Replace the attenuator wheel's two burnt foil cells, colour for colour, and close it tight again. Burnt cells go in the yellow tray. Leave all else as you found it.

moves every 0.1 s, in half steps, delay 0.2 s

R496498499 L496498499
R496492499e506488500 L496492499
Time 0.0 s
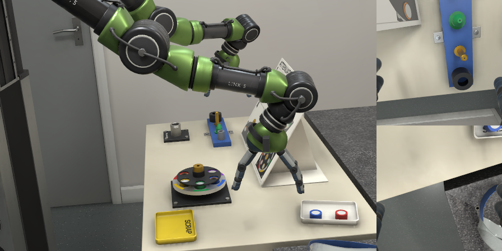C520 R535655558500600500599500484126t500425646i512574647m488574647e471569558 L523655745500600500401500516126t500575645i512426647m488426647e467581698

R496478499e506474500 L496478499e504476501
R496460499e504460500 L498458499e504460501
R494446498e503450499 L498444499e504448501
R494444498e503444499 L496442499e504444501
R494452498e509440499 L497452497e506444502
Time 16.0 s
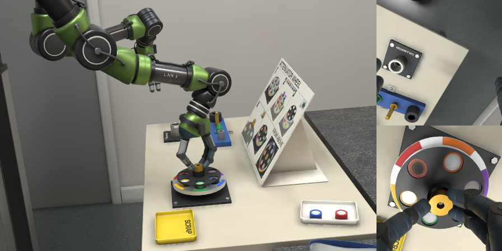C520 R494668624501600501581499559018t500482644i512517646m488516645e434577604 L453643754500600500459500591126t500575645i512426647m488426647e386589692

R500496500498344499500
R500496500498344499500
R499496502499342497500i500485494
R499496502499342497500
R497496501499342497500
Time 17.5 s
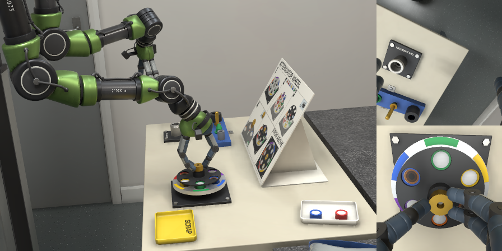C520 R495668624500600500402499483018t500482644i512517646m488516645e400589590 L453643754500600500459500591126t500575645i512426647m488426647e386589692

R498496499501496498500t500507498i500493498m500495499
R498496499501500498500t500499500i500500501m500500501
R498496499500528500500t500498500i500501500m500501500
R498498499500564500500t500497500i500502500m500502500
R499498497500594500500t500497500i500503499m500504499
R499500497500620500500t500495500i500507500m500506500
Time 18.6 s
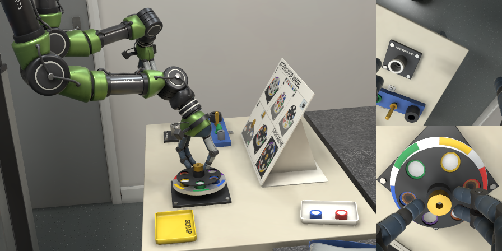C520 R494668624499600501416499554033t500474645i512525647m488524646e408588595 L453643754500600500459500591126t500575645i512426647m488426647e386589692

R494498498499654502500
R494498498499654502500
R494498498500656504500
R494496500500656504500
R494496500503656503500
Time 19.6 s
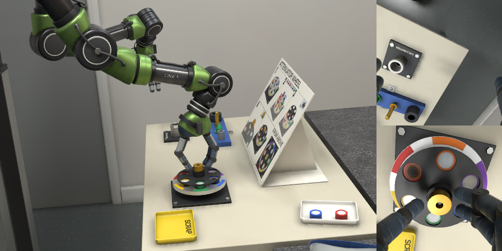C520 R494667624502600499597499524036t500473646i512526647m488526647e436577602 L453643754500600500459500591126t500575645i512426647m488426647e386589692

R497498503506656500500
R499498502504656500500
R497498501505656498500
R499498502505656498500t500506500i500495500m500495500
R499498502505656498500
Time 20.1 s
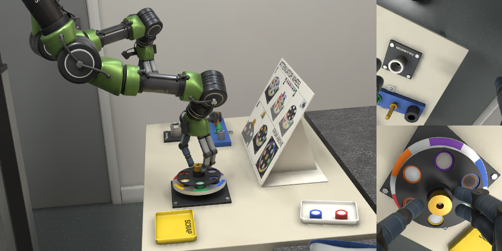C520 R494667624501600498572498431036t500473646i512526647m488526647e426583594 L453643754500600500459500591126t500575645i512426647m488426647e386589692

R500498500503652497500t500506500i500495500m500495500
R500498500503644497500t500506500i500495500m500495500
R500498500502634494500t500501500i500495500m500495500
R502496501502604494500t500503499i500499500m500498500
R502496501502566494500t500510496i500495498m500495498
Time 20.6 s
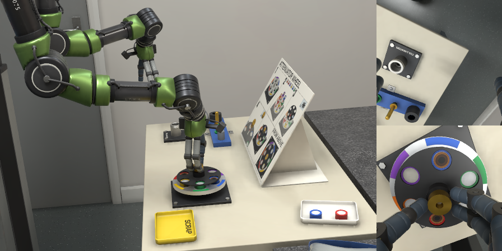C520 R494668624498600498461498408024t500479646i512520647m488521647e407588590 L453643754500600500459500591126t500575645i512426647m488426647e386589692

R500498500501508496500t500517493i500490496m500490496
R497500501501452498500t500513495i500491496m500491496
R496498500500408500500t500513495i500490496m500490496
R496498500500378500500t500514495i500489496
R496498500500360500500t500516494i500488496m500489496
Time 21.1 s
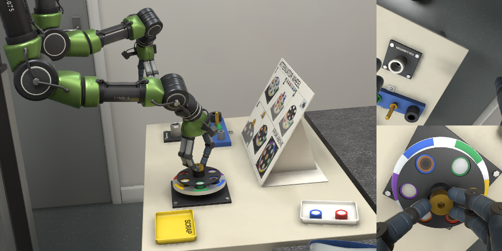C520 R495668624500600499430499428019t500482645i512518646m488518646e402589589 L453643754500600500459500591126t500575645i512426647m488426647e386589692

R496498500502348501500t500517493i500487496m500487496
R496498499502346501500t500518492i500486495m500487495
R496496499501344503500t500518493
R496496499501346503500m500486495
R497496497501344503500
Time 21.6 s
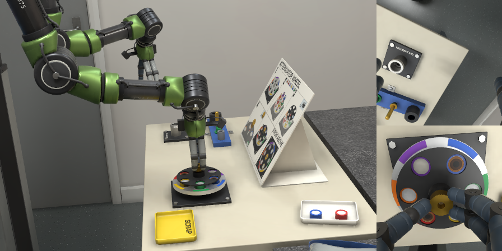C520 R494668624501600499520498402018t500483645i512518646m488517646e416586591 L453643754500600500459500591126t500575645i512426647m488426647e386589692

R499496497499346502500
R499496497499346502500
R499496497497346501500
R499496497497344501500
R499498497497344501500
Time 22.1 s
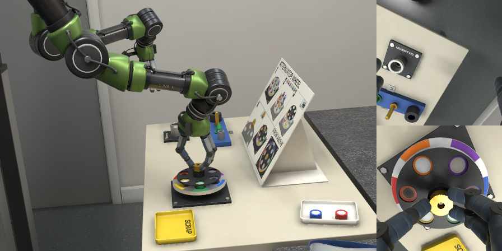C520 R494667624502600500593499464018t500482645i512518646m488517646e433579598 L453643754500600500459500591126t500575645i512426647m488426647e386589692

R501496498496344500500
R501498498496344500500
R500496500496344499500
R500498500498344499500
R502498501498344499500
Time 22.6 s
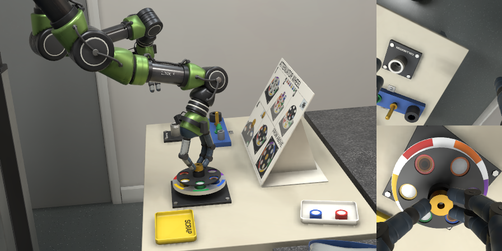C520 R494667623500600501566499575018t500482645i512517646m488517646e432578604 L453643754500600500459500591126t500575645i512426647m488426647e386589692

R502498501499344497500
R500496500499344497500
R499496502500344496500
R499498502500344496500
R499498502500346496500
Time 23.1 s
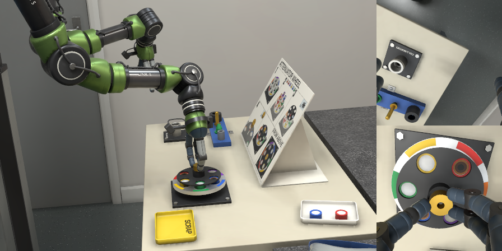C520 R494667623499600501473499596018t500482645i512517646m488517646e416585600 L453643754500600500459500591126t500575645i512426647m488426647e386589692

R499496502500358496500
R499496502501372496500
R499496502502394494500
R499496502502430494500
hold
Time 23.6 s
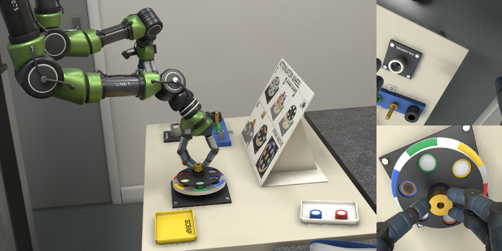C520 R495667624498600499402498521018t500482645i512517646m488517646e402589591 L453643754500600500459500591126t500575645i512426647m488426647e386589692

hold
hold
hold
R500498500500496500500t500516494m500488496
R497498501500500500500t500507497i500494498m500495498
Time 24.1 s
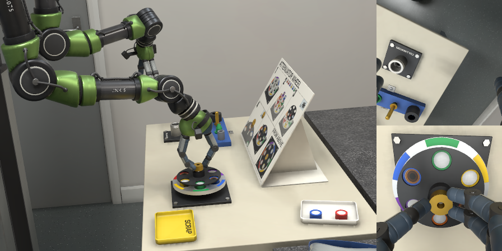C520 R495667624500600500402500482018t500482645i512517646m488517646e400589590 L453643754500600500459500591126t500575645i512426647m488426647e386589692

R498498499500530500500t500499500i500501500m500501500
R498498499500566500500t500498500i500502500m500501500
R498498499500598500500t500497500i500503500m500503500
R498498499500622500500t500497500i500504500m500504500
R499498497501640498500t500494500i500506500m500506500
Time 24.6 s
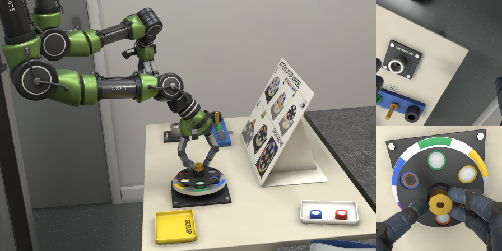C520 R495667624500600500400500502022t500480645i512519646m488519646e400589590 L453643754500600500459500591126t500575645i512426647m488426647e386589692

R499498497501650498500t500494500m500505500
R499498497499654497500t500496500m500504500
R499498497498656499500
R498498499497656501500
R496498499499656502500
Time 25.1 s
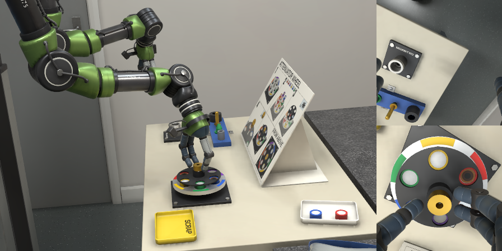C520 R494667624500600501440499580035t500473645i512525646m488525646e411587597 L453643754500600500459500591126t500575645i512426647m488426647e386589692

R494498498501654503500
R494496498501654503500
R494496498501654503500
R496496500503654503500
R496498500503654503500
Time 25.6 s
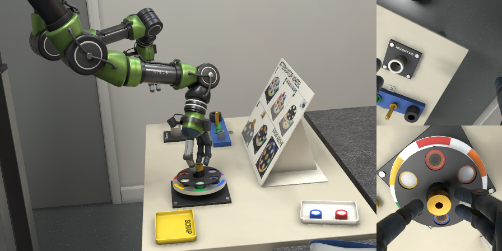C520 R494667624502600500555499584036t500473645i512525646m488526646e428580604 L453643754500600500459500591126t500575645i512426647m488426647e386589692

R496498500503656503500
R497498501504656501500
R496498500504656501500
R497498501504656500500
R497498501504656500500
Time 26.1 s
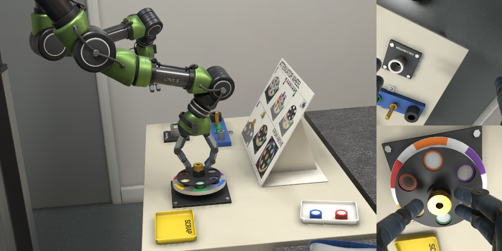C520 R494667624501600498599499488036t500473645i512525646m488526646e435577600 L453643754500600500459500591126t500575645i512426647m488426647e386589692

R499498502505656498500
R499498504505656498500
R499498502505656498500t500506500i500495500m500495500
R499498502503656497500t500503500i500500501m500499500
R500498500503652497500t500506498i500496499m500496499
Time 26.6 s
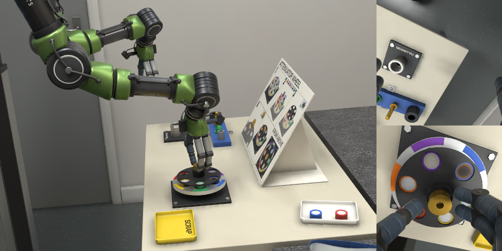C520 R494667624500600498544498410036t500473645i512525646m488526646e421584592 L453643754500600500459500591126t500575645i512426647m488426647e386589692

R502498501504644495500t500504500i500496500m500496500
R502498501504632495500
R502496501502600494500t500503501i500497501m500497501
R502496501502560494500t500498500i500496500m500496500
R500498500501502496500t500502499i500499500m500499500
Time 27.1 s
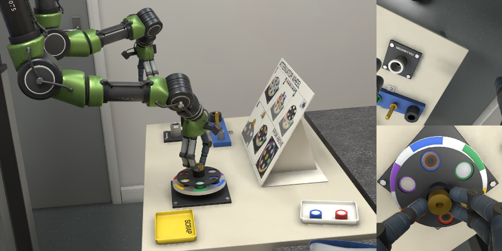C520 R494667624498600499443498418025t500479645i512520646m488521646e404589589 L453643754500600500459500591126t500575645i512426647m488426647e386589692

R497500501501446498500t500509497i500494498m500494498
R497500501500404500500t500517494i500489496m500489496
R497498501500376500500t500518492i500486494m500487495
R497498501500360500500t500517493i500486495
R496498499502350501500t500517493i500486495m500488496
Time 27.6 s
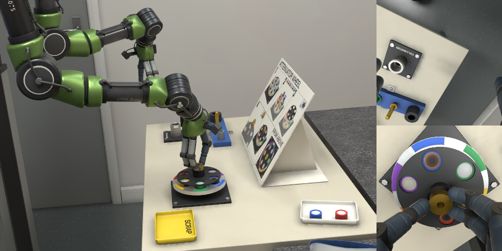C520 R494667624500600499450499413019t500482644i512518646m488517646e404589589 L453643754500600500459500591126t500575645i512426647m488426647e386589692

R496496499502346501500
R496496499502344501500
R498496499501344503500
R499496497499344502500
R499496497499346504500
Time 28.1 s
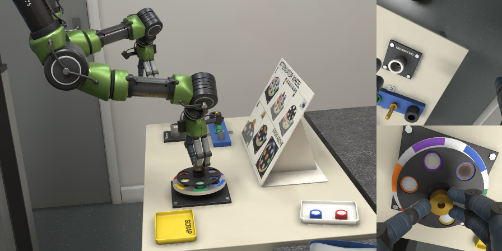C520 R494667624501600499543499410018t500482644i512518646m488517646e420585592 L453643754500600500459500591126t500575645i512426647m488426647e386589692

R499496497499346502500
R499496497497346501500
R499496497497344501500
R501496498497344501500
R500496500497344501500
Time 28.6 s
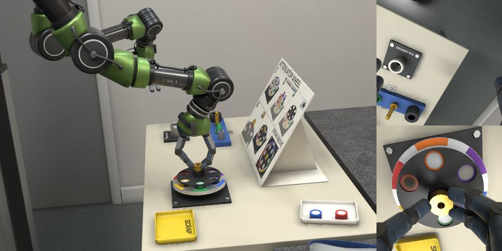C520 R494667624501600501600498509018t500482644i512518646m488517646e434578600 L453643754500600500459500591126t500575645i512426647m488426647e386589692

R500496500497344501500
R500496500496344499500
R502498501496344499500
R502496501497344497500
R502496501497344497500
